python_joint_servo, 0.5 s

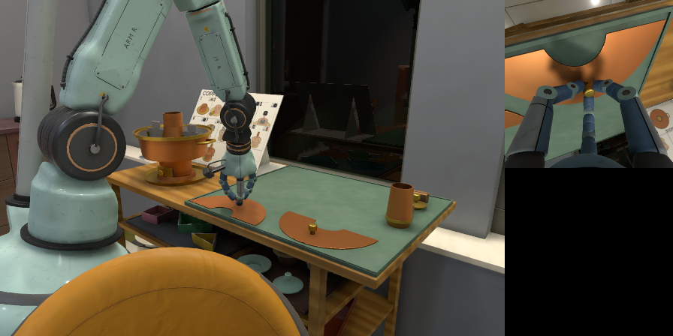R joints -5 12 135 53 17 -108, 349 100 34, 16 27 -95, 43 84 32, 16, tips 0 -16 147, 13 7 147, -14 8 147. Torso joints 145. Base. Camera -163 -704 389, 55 79 -28, 82 -57 -1
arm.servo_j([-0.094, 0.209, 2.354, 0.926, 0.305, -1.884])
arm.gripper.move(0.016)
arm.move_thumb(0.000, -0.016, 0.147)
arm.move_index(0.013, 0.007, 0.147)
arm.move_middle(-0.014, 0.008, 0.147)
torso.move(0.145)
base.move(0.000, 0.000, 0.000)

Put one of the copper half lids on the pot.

arm.servo_j([-0.130, 0.137, 2.319, 0.687, 0.369, -1.615])
arm.gripper.move(0.000)
arm.move_thumb(0.000, -0.001, 0.139)
arm.move_index(-0.006, -0.004, 0.134)
arm.move_middle(0.006, -0.003, 0.134)
